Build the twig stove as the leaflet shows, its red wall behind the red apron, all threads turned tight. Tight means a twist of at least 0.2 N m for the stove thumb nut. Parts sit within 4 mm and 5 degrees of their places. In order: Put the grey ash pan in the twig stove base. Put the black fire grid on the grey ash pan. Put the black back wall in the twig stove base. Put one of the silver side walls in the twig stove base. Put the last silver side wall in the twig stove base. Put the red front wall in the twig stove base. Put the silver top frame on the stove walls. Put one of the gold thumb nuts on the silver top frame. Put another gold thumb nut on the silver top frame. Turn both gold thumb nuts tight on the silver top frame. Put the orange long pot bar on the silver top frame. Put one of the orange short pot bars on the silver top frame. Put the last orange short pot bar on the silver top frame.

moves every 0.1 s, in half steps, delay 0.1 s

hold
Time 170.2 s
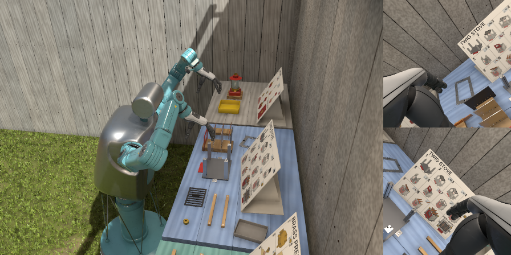C530 R498697561500600500600500493096t515488623i524605624m506606625e454678499 L512682659500600500400500507096t515512623i521394624m504394625e467675718

hold
Ri501500500
Ri502500500m501500500
Rm502500500
Rm502500500
hold
Ri501500500
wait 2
R498496500 L498496500
R498486500e511498502 L498486500e511498495
R496474501e515492505 L496472499e517492492
R496464501500500498500e510482506 L496462499500500498500e512480491
R498454499e506474509 L496454501e508474490
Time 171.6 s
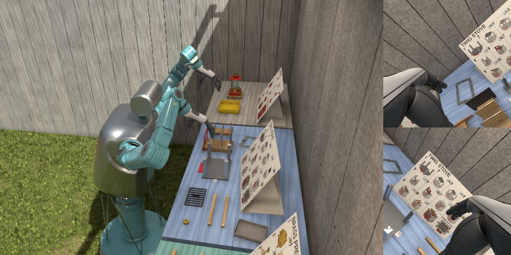C530 R498691561501600500600499493096t515488623i524605624m506606625e456676500 L511677659501600500400501507096t515512623i521394624m504394625e469673716

R498444500e507470511 L498446500e507466484
R500450500e504468509 L500452500e503466487
R500456500e499468506 L500456500e500466490
R500462500e497468505 L500460500e498468492
R500462500e497468507 L500460500e498466492
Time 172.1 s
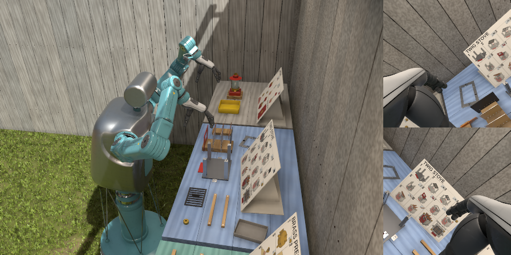C530 R497678561501600500600499493096t515488623i524605624m506606625e456667502 L511664659501600500400501507096t515512623i521394624m504394625e470664713

R500458500e497468507 L500460500e498466492
R500460500e497468507 L500460500e498466492
R502460500e497468505 L502460500e498466492
R502460500e497466505 L502460500e498464492
R500458500e497466507 L502458500e498464492
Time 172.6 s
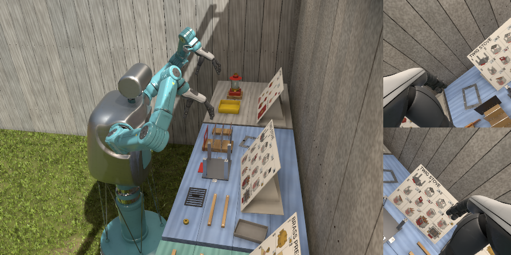C530 R498667561501600500600499493096t515488623i524605624m506606625e455658504 L511653659501600500400501507096t515512623i521394624m504394625e469654711

R500456500e498466509 L500456500e498464490
R502462500e499470506 L502462500e498468492
R502464500e499470506 L502464500e500468492
R502460501e500468508 L502460500e500466492
R502460501500500500500e502470508 L502460501e496464493
